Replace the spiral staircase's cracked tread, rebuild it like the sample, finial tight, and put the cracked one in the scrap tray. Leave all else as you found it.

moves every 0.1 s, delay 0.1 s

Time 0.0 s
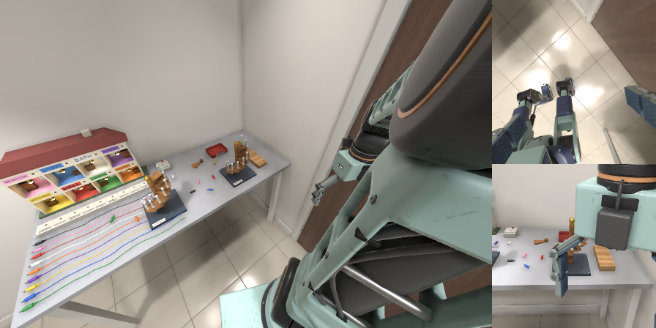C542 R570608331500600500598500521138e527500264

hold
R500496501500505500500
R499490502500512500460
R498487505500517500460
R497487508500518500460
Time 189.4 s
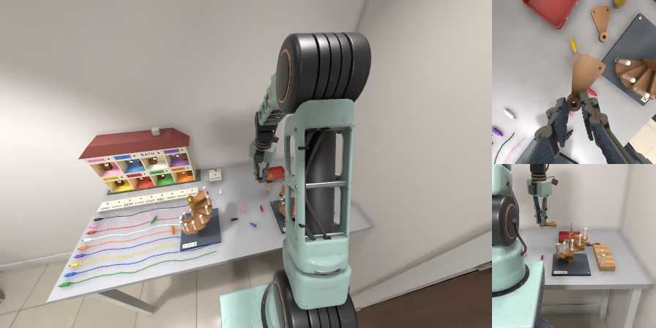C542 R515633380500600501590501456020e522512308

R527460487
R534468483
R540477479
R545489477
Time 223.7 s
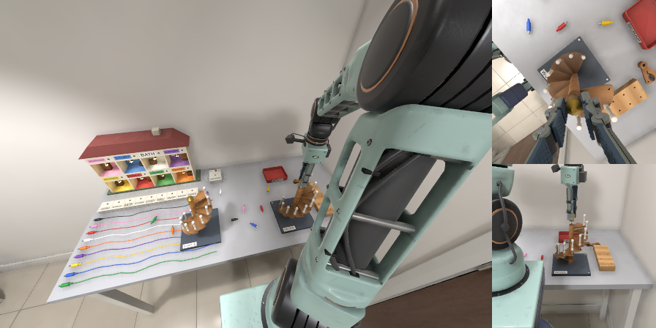C542 R554618361500600499516500599023e536504286

hold
R500504500
R500509500
R500510501500500501500
R500508500
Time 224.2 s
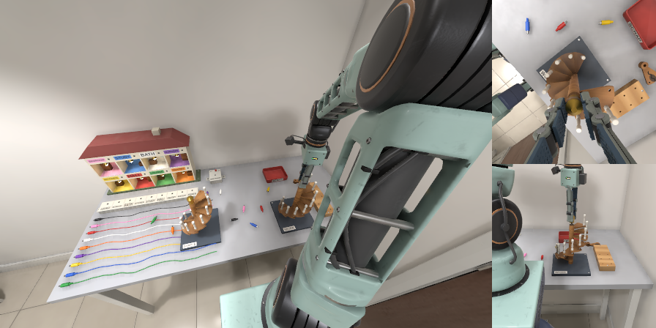C542 R554620361500600499516500599023e536504287

hold
R500501500
hold
hold
R500500500501522500500
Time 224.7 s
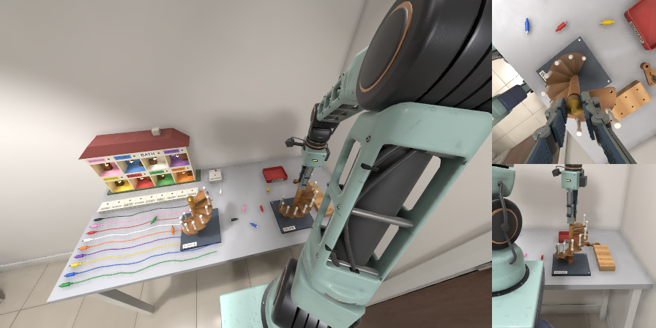C542 R554622361499600499516501599023e537505289

R500500500501544500500
R500500500500551499500
R500500500500552499500
R500500500501552500500
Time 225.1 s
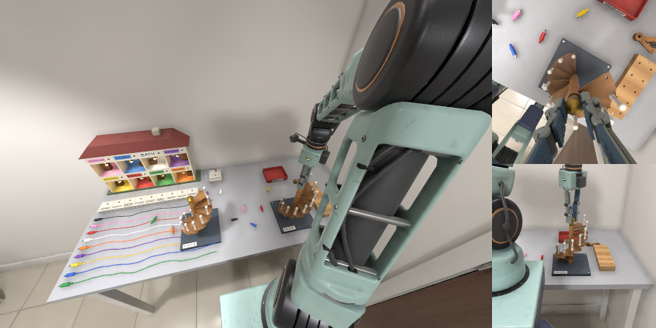C542 R554622361500600500563501578023e536504289

R500500500501552500500
R500500500500552500500
R500500500500553500500
R499500500500552500500
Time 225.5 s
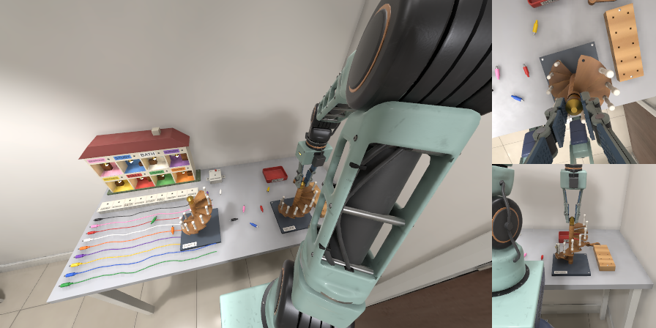C542 R554622361499600500599501511023e534504289

R499500500500552500500
R499500500500552500500
R499500500500553500500
R499500500500552500500
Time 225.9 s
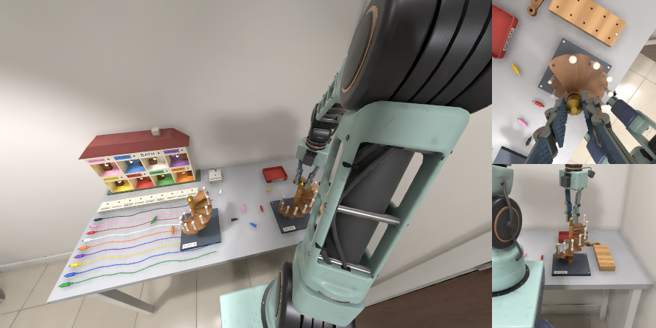C542 R554622361500600500578500437023e533504290

R499500500500553500500
R499500500500553500500
R499500500500553500500
R499500501500552500500
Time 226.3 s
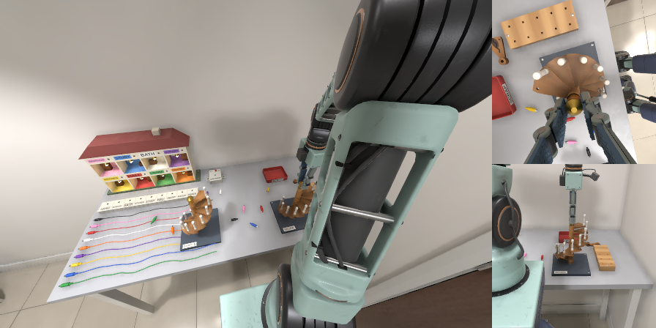C542 R554622361500600500511500401023e531504290

R499500501500552500500
R499500501500552500500
R499500501500553500500
R499500501500552500500
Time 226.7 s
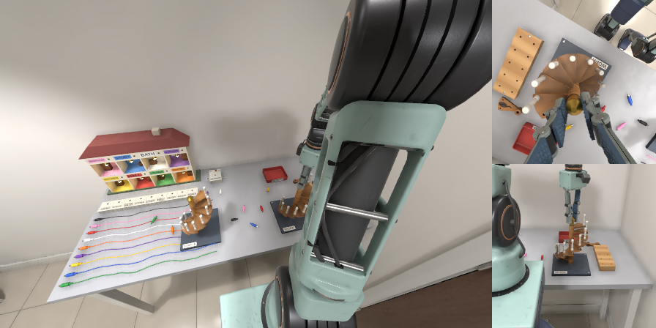C542 R554622361500600500437500422023e529505291

R499500501501550500500e499500500
R499500502501541500500
R500500502500530500500
R500500502500516500500
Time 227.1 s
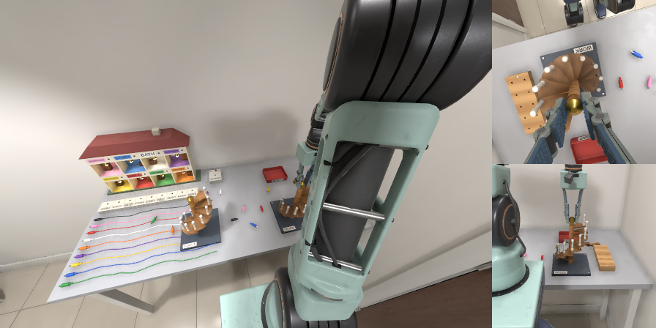C542 R554622361500600500402500482023e528505291

hold
R500500502501501500500
hold
hold
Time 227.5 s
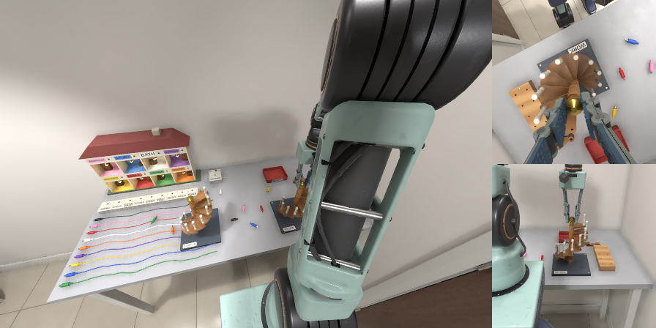C542 R554622361500600500400500497023e528505291

R500500502500499500510
hold
R500500501
hold
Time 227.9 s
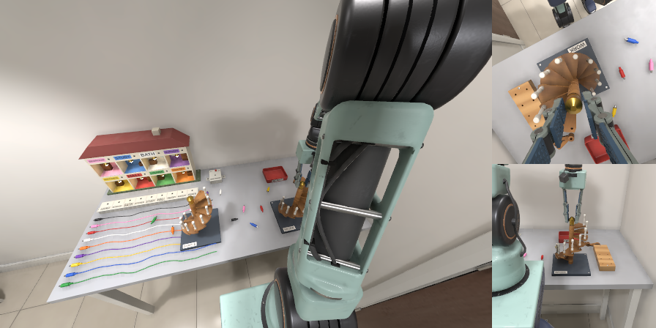C542 R554622361500600500400500497033e528505292

R500500499500496500500
R500500500500477500500
R500500500500457500500
R500500500500447500500
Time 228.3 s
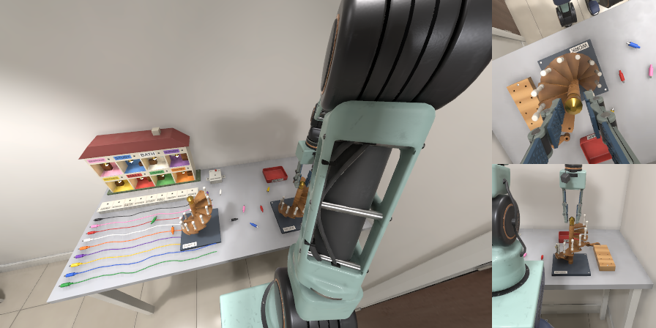C542 R554622361500600500402500483033e528505291

R500500500500445500500
R500500500500445500500
R500500500500445500500
R500499500500444500500
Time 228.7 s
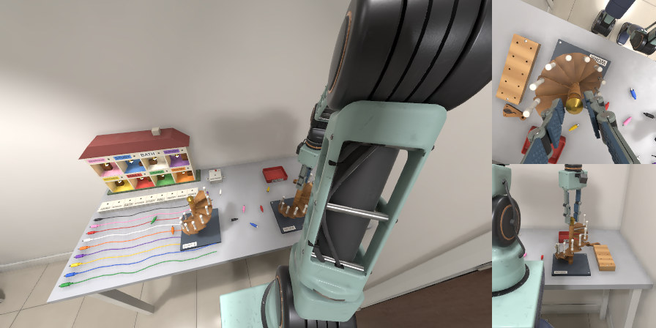C542 R554622361500600500444500417033e530505291

R500499500500445500500
R500500500500445500500
R500500500499445500500
R500500500499445500500
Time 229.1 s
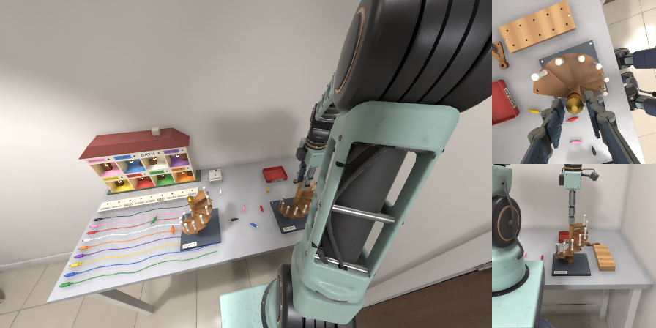C542 R554622361500600500524500403033e531504290

R500500500500445500500
R501500500500445500500
R500500500500444500500
R500500500499445500500
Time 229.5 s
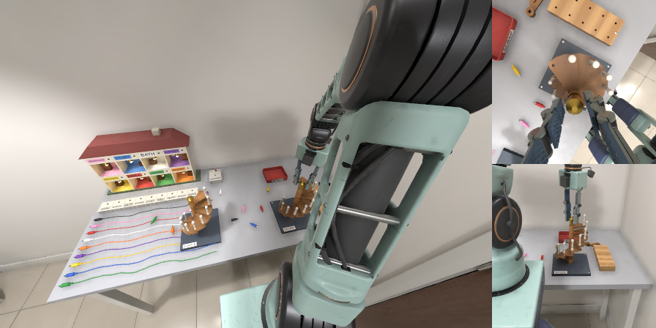C542 R554622361500600500588500452033e533504289

R500500500499445500500
R500500500500446500500
R500500500500445500500
R500500500500444500500
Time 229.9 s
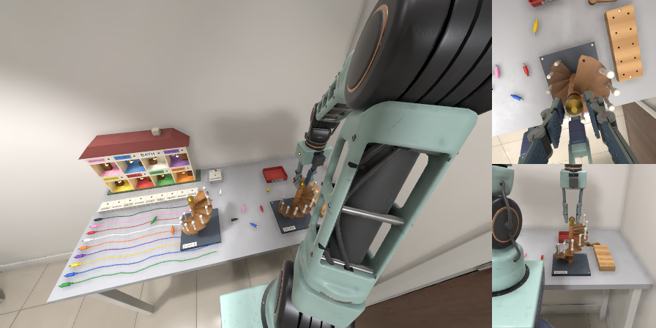C542 R554622361500600500595500532033e535504289

R500500500500445500500
R500500500500445500500
R500500500500445500500
R500500500499445500500e508501498
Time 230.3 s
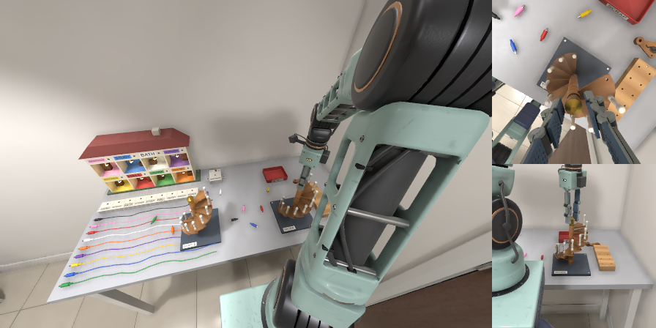C542 R554622361500600500540500591033e536504289

R500500500499445500500
R501500500500445500500
R500500500500447500500
R500500500500457500500
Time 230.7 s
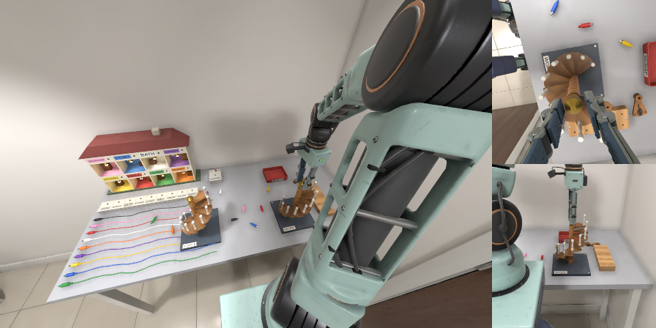C542 R554621361500600500460500591033e539505288

R500500500500469500500
R500500500500483500500
hold
hold
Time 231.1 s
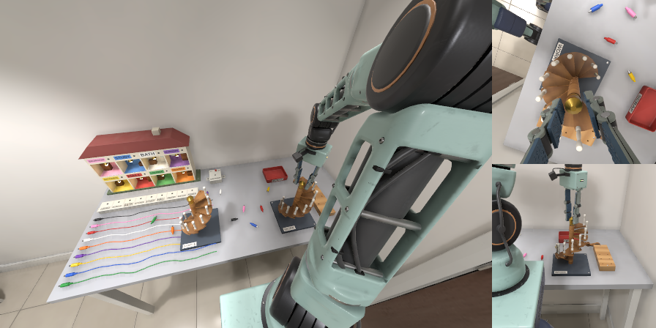C542 R554621361500600500421500562033e540505288

R500500500500501500467
hold
hold
hold
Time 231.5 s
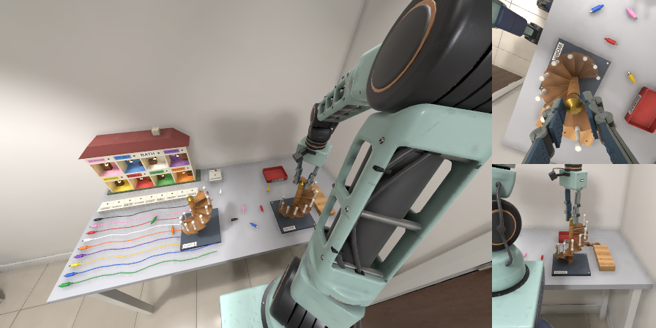C542 R554621361500600500421500562025e540505288

hold
hold
R500500500500503500500
R500500500500523500500
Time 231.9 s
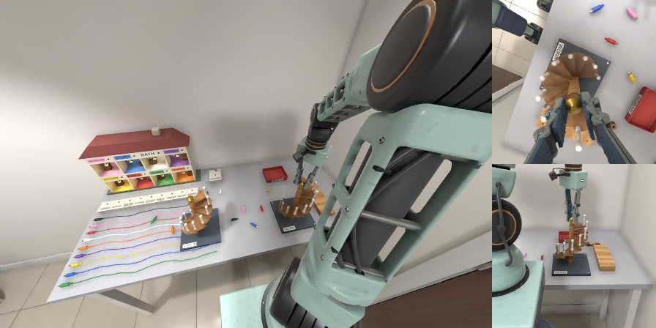C542 R554621361500600500421500562023e540505288

R500500500500544500500
R500500500501553500500
R500500500501555500500
R499500501500555500500
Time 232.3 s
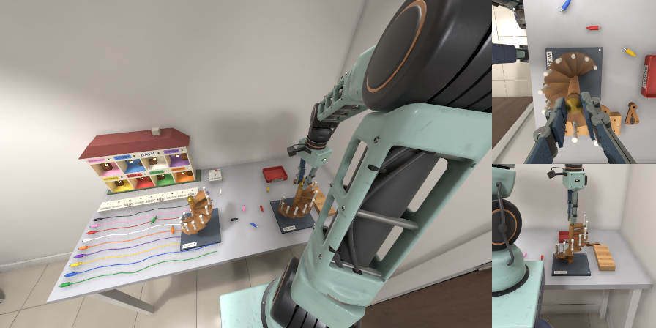C542 R554621361500600500464500593023e538504288

R499500501500555500500
R499500501501555500500
R500500501501555500500
R500500501501555500500
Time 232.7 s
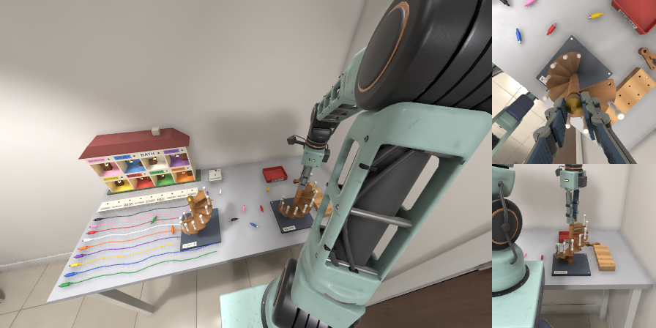C542 R554621361500600499545501590023e537504289

R500500501501555500500
R500500501501556500500
R500500501501555499500
R500500501500555499500
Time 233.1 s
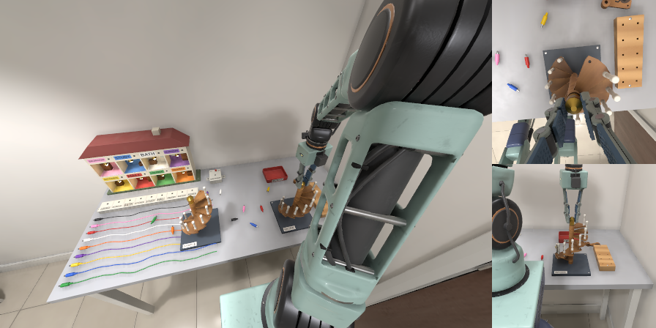C542 R554621361499600500596501528023e535504289

R500500501500555500500
R500500501500555499500
R500500501500556499500
R500500501501555500500
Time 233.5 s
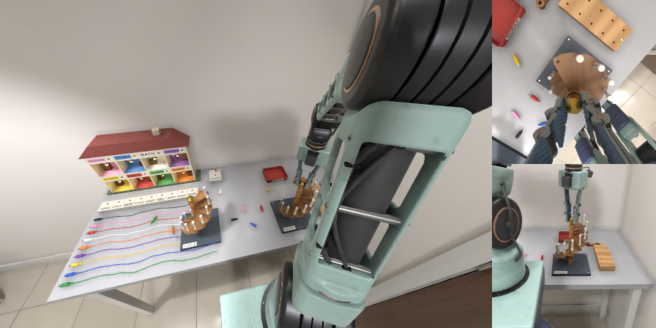C542 R554622361500600499586500448023e533504290

R500500501500555499500
R500500501500556499500
R501500501501555500500
R501500501501555500500
